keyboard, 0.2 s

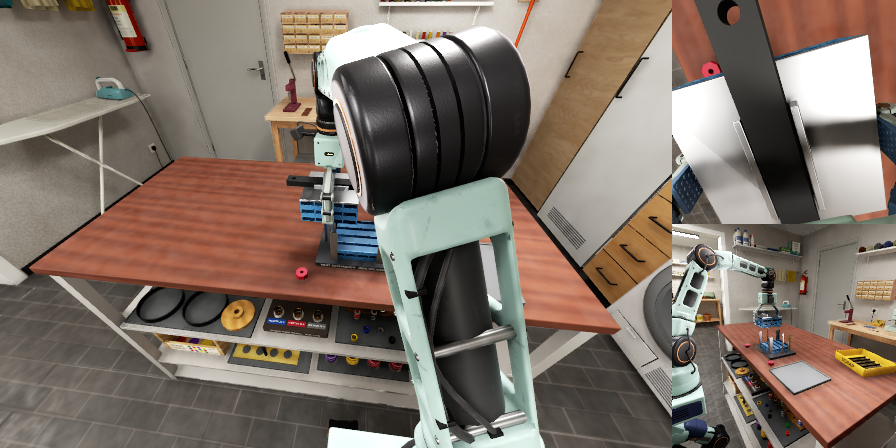R -9 358 504, -1 100 0, 12 0 99, 128. Base. Head 6 40. Camera 520, 0 64 77, 100 0 0

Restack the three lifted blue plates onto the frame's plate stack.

> d35 w2 x9
